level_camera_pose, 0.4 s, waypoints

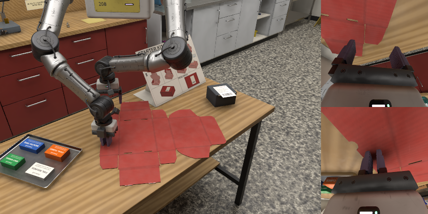R -231 725 876, 0 100 0, 98 0 -17, 13. L -239 633 1064, 0 100 0, -99 0 -11, 88. Base. Camera 740, 0 53 85, 100 0 0
R442681469500600500598500483013 L440658516500600500401500489088 B500500500

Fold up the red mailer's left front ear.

R442682469500600500598500482013 L439661522500600500401500489060
